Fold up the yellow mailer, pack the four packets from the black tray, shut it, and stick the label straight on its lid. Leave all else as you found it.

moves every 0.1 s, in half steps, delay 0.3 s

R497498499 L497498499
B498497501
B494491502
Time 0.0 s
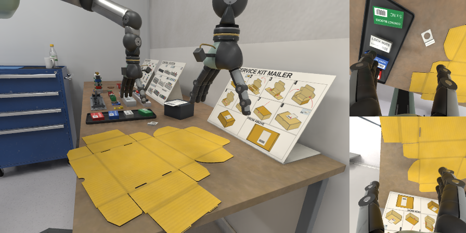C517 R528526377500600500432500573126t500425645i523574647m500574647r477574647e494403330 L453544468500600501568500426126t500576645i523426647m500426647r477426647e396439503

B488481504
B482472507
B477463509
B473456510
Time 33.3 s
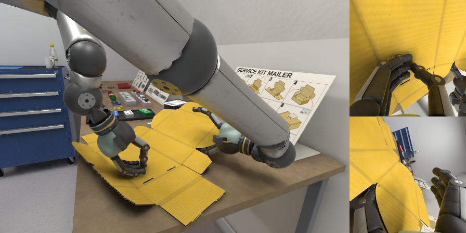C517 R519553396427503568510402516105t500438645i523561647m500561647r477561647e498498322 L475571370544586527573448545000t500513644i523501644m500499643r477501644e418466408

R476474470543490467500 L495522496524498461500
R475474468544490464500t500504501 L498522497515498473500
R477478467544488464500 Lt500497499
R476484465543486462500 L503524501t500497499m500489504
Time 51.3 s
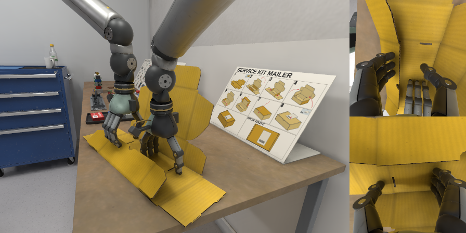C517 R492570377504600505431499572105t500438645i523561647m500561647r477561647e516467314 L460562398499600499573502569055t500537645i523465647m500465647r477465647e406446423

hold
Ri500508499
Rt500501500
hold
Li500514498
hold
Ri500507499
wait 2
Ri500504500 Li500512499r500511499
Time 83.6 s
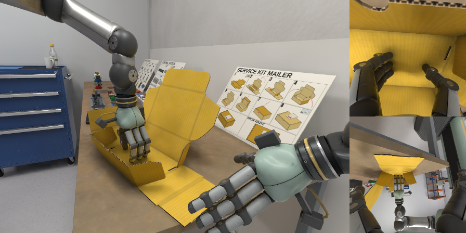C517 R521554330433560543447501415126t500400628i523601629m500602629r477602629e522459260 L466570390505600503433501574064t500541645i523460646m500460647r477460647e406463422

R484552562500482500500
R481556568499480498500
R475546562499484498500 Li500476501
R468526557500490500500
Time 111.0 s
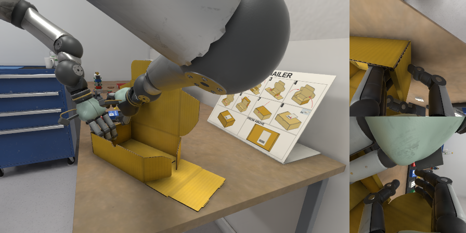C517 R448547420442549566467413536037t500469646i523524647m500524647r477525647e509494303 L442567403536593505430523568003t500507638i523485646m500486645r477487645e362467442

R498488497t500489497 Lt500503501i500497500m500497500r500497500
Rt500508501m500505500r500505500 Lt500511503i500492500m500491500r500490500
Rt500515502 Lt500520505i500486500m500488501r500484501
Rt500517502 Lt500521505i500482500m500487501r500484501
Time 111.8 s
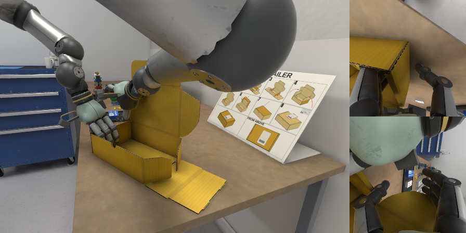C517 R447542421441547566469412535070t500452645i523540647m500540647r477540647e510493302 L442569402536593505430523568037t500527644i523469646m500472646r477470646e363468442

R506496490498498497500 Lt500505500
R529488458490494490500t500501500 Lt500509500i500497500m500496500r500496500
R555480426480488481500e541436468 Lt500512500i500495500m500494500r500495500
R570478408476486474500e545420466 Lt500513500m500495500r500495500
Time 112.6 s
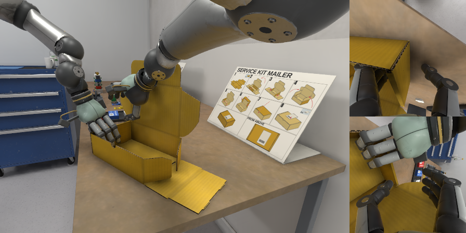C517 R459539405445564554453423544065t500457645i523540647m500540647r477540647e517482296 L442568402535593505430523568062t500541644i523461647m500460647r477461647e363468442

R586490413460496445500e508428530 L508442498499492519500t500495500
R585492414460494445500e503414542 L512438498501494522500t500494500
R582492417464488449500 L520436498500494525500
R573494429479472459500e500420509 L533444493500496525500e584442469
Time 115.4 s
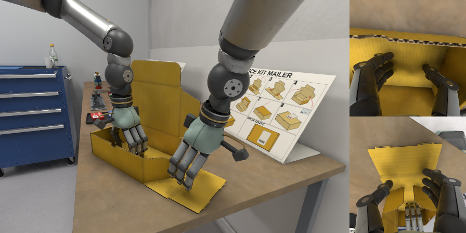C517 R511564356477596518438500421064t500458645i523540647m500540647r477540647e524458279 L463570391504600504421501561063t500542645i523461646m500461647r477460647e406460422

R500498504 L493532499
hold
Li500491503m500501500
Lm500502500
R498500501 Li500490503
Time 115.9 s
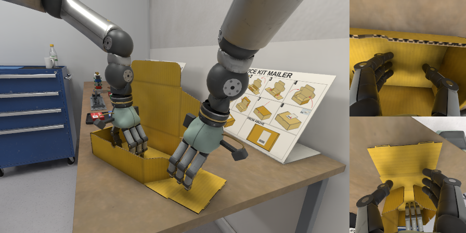C517 R510564356477596518438500421064t500458645i523540647m500540647r477540647e524458279 L463570391504600504421501561066t500542645i523462646m500458647r477460647e406460423

R484504516e500498516 Lt500500501
R461508538499498498500e499504544 Li500489504m500501500
R448508550497494495500e496506559
R446504546496492493500e494508567 Li500488503
R447502541493490492500e491502567 Li500487503
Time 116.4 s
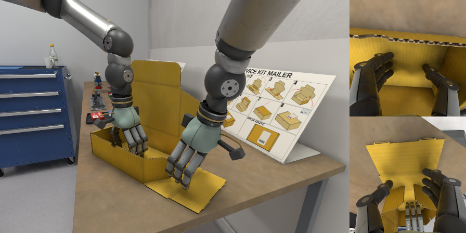C517 R508565358477596518439500421064t500458645i523540647m500540647r477540647e524458281 L463570391504600504421501561065t500542645i523462646m500459647r477460647e406460423

R452500536492488491500 Li500487502
R456498536494488490500 Li500486502
R458498535495488491500
R460500531495488491500 Li500485502
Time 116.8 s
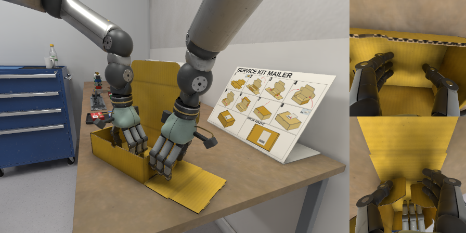C517 R497566368481597513444500417064t500458645i523540647m500540647r477540647e523459294 L463569391504600503421501561065t500542645i523462647m500459647r477460647e405460423

R462500530495488491500 Lt500501500
R473500522496492493500 Lt500501500
R488500511498496497500r500501500 Lt500501500i500484502
Lt500501500
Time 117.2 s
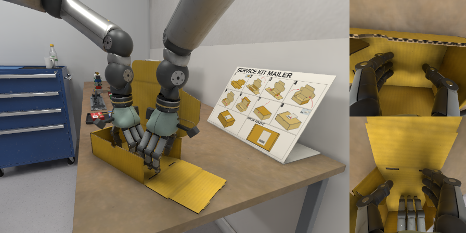C517 R488566375487599508452500412064t500458645i523540647m500540647r477540647e520459307 L463569391504600503421501561065t500542645i523462647m500459647r477460647e405460423

hold
hold
Lt500502501i500484502
Li500484501
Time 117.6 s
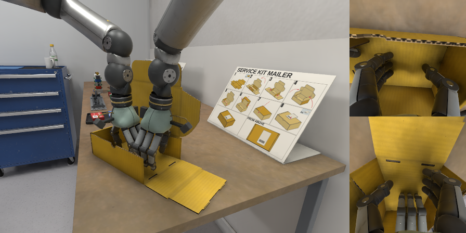C517 R486566377489599506454501411064t500458645i523540647m500540647r477540647e518459313 L462570391505600503421502561064t500541645i523461647m500459647r477460647e405460423

R503502496r500502500 Li500483501
hold
R502502499
Rr500501499 Lt500503501
hold
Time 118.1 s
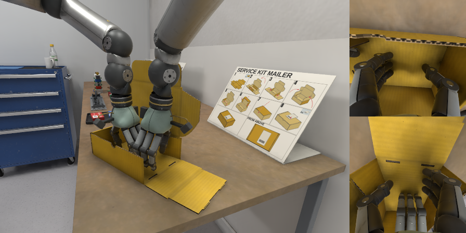C517 R486566376489599506454500411064t500458645i523540647m500540647r477540647e518459313 L462570391505600503421502561064t500541645i523460646m500459647r477460647e405460423

Rt500498501i500502500m500502500r500503500 Li500483502
Rt500494500i500506500m500505500r500507500 Lt500504501
Rt500489500i500509500m500509500r500512500 Li500482502
Rt500487500i500509500m500509500r500513500
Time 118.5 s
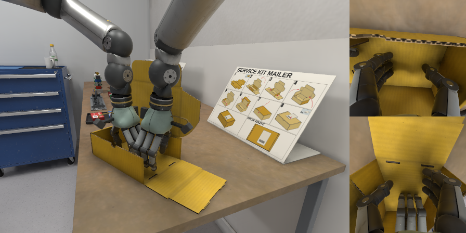C517 R486566376489599506454501411064t500458645i523540647m500540647r477540646e518459313 L462570391504600503421501561064t500541645i523460646m500459647r477460647e405460423

Rt500488499r500512499
Rt500491499 Lt500505501
hold
Rt500496499 Li500481501
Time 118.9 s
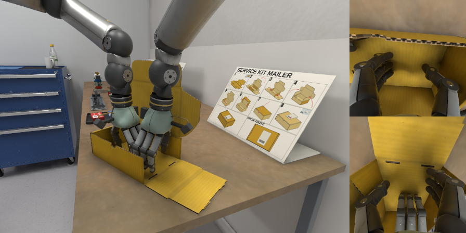C517 R486566376489599506454500411082t500448645i523549647m500549647r477551647e518460313 L462570391504600503421501561064t500541645i523460646m500459647r477460647e405460423

Rt500498499r500504499
Rt500499499
Rr500503500
Rt500500499 Lt500506501i500480501
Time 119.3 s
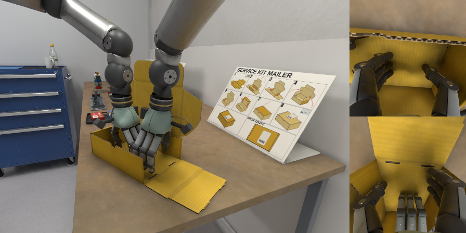C517 R486566376489599506454500411088t500444645i523550647m500550647r477553646e518460313 L462570391504600503421501561064t500541645i523461646m500459647r477460647e405460423

Rt500501500r500503500
Rt500504501i500499500m500499500r500499500
Rt500509501i500497500m500496500r500495500
Rt500513501i500495500m500494500r500493500 Li500479501
Ri500495500r500494500
Rt500504500i500498500m500499500r500497500 Lt500507501
Rt500498500i500501500m500502500r500501500
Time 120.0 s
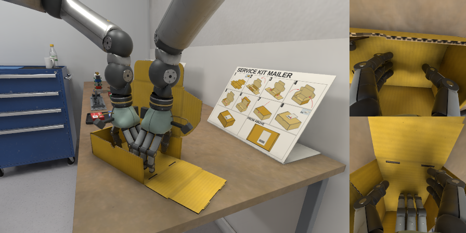C517 R486566376489599506454501411080t500450645i523549647m500548647r477550647e518459313 L462570391504600504421501561064t500541645i523461646m500459647r477460647e405460423

Rt500496500i500503500m500503500 Lt500507502
Rt500495500m500503500r500503500 Li500478501
Rt500495500
Ri500502500m500502500r500503500 Lt500508501
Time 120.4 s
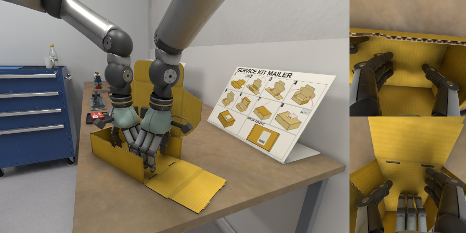C517 R486566376489599506454501411073t500456645i523546647m500546647r477546647e518459313 L462570391504600504421501561064t500541645i523461646m500459647r477460647e405460423

hold
Rt500497500 Li500477501
Rt500509499i500492499m500492499r500494499
Rt500521497i500486499m500485499r500488499
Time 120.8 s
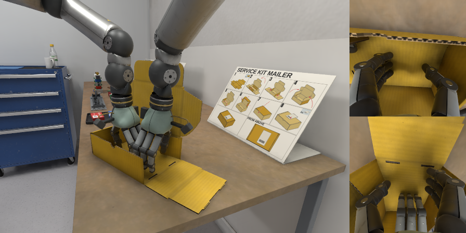C517 R486566376489599506454500411079t500452646i523549647m500549647r477548647e518460313 L462570391504600504421501561064t500541645i523461646m500459647r477460647e406460422

Rt500533493i500481498m500480498r500482498 Lt500509500
Rt500533491i500481498m500480498r500481498
Rt500519495i500488499m500489499r500488499
Rt500501500i500498500m500499500r500498500 Li500476501
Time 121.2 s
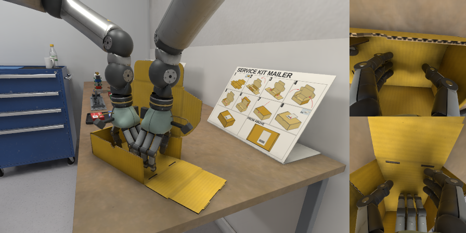C517 R486566376489599506454500411059t500463644i523540646m500539646r477540646e518460313 L462570391504600504421501561064t500541645i523461646m500459647r477460647e406460422

R506502494501502502500t500487504i500506501m500507501r500506501
R521502484503506505500t500482505i500509501m500509501r500509501
R534500474504510507500t500484504i500508501m500508501r500509501 Lt500509500
R539500471505512509500t500488503i500506501m500506501
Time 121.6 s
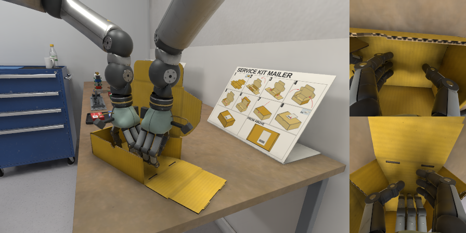C517 R486566376489599506454501411025t500483640i523527645m500527645r477527645e518459313 L462570391504600504421501561065t500542645i523461646m500459647r477460647e406460423

R543500467506514510500t500492502i500504501m500505501r500505501 Li500475500
R552500462507514512500t500494500i500503500
R556500457505522513500t500496500i500501500m500501500r500501500e513494424
R554496458502534515500t500494500i500503500m500503500r500503500
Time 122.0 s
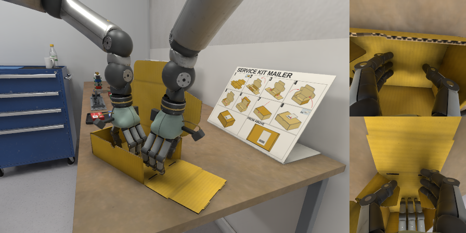C517 R493566371484598511447501415052t500466644i523536646m500536646r477536646e521460303 L463570391505600503421502562065t500542645i523461646m500459647r477460647e405460423

R547490465496544518500 Li500474500
R533486477490554519500m500502500
R519484485486558517500 Lt500508501
R516484488484558516500
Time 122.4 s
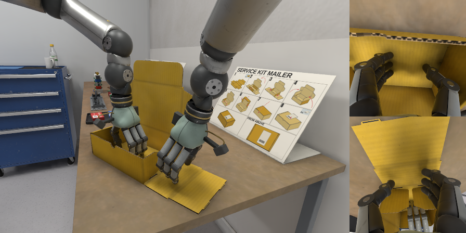C517 R505565362477596517431497428060t500461645i523539647m500539647r477539647e524459287 L463570391505600503421502562065t500542644i523461646m500459647r477460647e405460423

R516484488484558516500 Lt500507501i500473500
R518484488484558516500
R516482487485558518500
R516482487485558518500e498496476 Lt500507501i500473499
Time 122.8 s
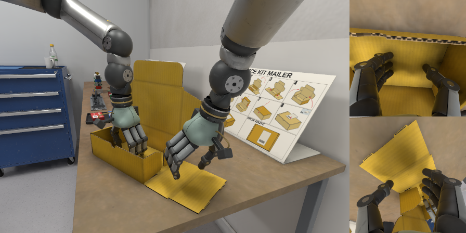C517 R510562358472594519409480464064t500458645i523540647m500540647r477540647e524460280 L462570391505600503421502562065t500542645i523461646m500459647r477460647e405460423

R516484487485558515500e499494478
R516484488485558515500 Li500472499
R517490486485558518500 Lt500507501
R521500484485556518500
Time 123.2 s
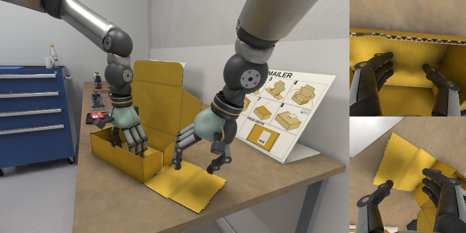C517 R513558355469593521406467509064t500458645i523540647m500540647r477540647e524460274 L462570391505600503421502562065t500542645i523461646m500459647r477460647e405460423

R521518484489546513500 Lt500507501
R521542484494524506500
R516546488497508502500
R507526496
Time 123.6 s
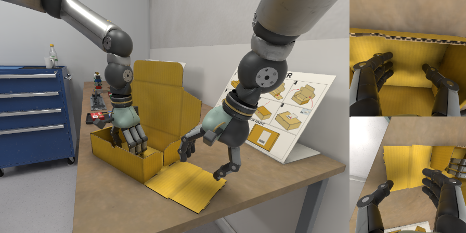C517 R517557351468591525424460550064t500458645i523540647m500540647r477540647e523460269 L462570392504600504421501562065t500542645i523460646m500459647r477460647e405460423

hold
R498500501 Lt500506501
hold
hold
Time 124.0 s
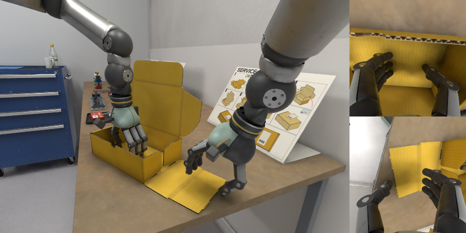C517 R520564349468591525428459557064t500458645i523540647m500540647r477540647e523463269 L462570392504600503421501562064t500541645i523460646m500459647r477460647e405460423

Li500474500
R499500503
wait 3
R496512509
R493522516
R488520516500498500500
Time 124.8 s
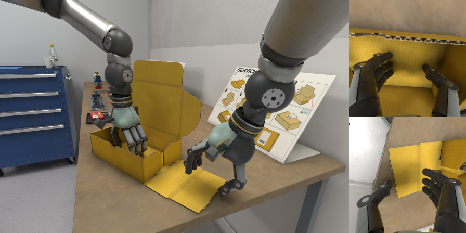C517 R520564349468591525428460556064t500458645i523540647m500540647r477540647e523463269 L462570392504600504421501562064t500541645i523460646m500459647r477460647e405460423

R486510512
R482510512
R480510513501500502500
R477510515
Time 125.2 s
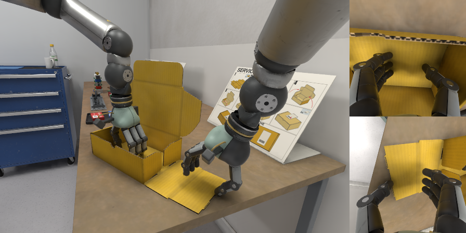C517 R519567352469592525428460556063t500459645i523540647m500540647r477540647e523465272 L462570392504600504421501562064t500541645i523460646m500459647r477460647e405460423

R475508516
R479496512e501498506 Li500474500
R486482508t500508501e502492499
R488468507t500511501e501484490 Li500474500
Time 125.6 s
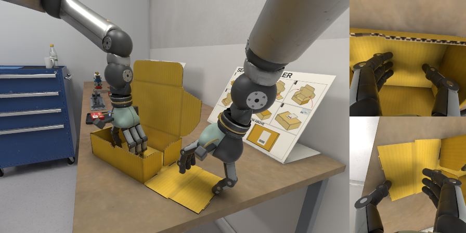C517 R516566354470592524427462557069t500453644i523540647m500540647r477540647e523465273 L462570392504600504421501562064t500541645i523460646m500459647r477460647e405460423

R486460508t500514501e501486490
R482462512t500516501
R475466516t500518500
R472468520t500520500
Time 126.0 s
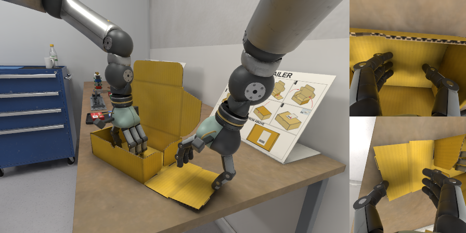C517 R515562355470592524427461557074t500448645i523540647m500540647r477540647e523463273 L462570392504600503421501562064t500541645i523460646m500459647r477460647e405460423

R467472523t500522500
R464478525t500523499
R466486521t500523499
R496500500506498510500t500522498
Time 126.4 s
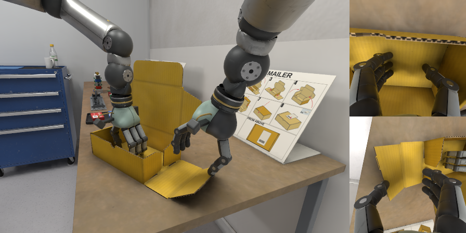C517 R512554357470592524427462557072t500450645i523540647m500540647r477540647e524460272 L462570391504600504421501562065t500542645i523460646m500459647r477460647e405460423

R533514473508500514500
R553530456512500516500t500507499 Li500475500
R553544456512500518500t500497501
R537556472515500519500t500488501 Lt500507501
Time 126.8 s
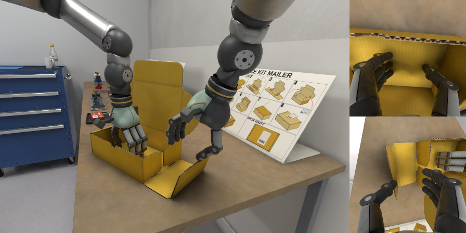C517 R510550358468591525428459556053t500469644i523540647m500540647r477540647e524459273 L462570392504600503421501562064t500541645i523459646m500459647r477460647e405460423

R516560488515500519500t500486501 L495532498
R503540498509500511500t500488501
Rt500492500
Rt500494500
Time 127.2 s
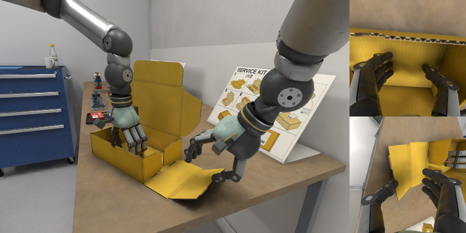C517 R520560351456583534434445551055t500467645i523540647m500540647r477540647e522463267 L462570392504600504421501562064t500541645i523459646m500459647r477460647e405460423

Rt500495500
Rt500496500
hold
R500500500t500499500 Lt500507501i500476500
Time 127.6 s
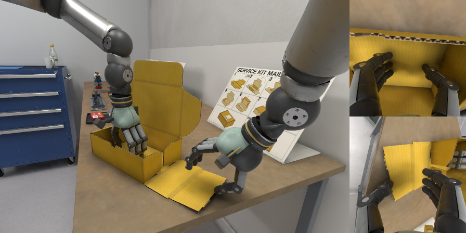C517 R520564351454581536436441549064t500458645i523540647m500540647r477540647e522466268 L462570392504600504421501562064t500541645i523459646m500459647r477460647e405460423

Rt500502500
hold
R494502506502500503500
R483504514506502506500t500502500
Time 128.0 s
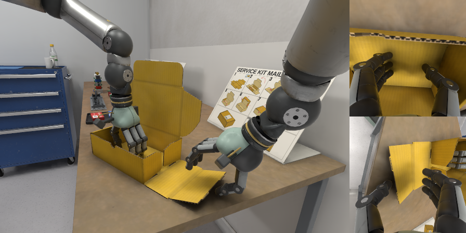C517 R520564350454581536436442550067t500455645i523540647m500540647r477540647e522466268 L462570392504600503421501562064t500541645i523460646m500459647r477460647e405460423

R479496516e501498502 Lt500508501
R480482513
R481468515
R478462517
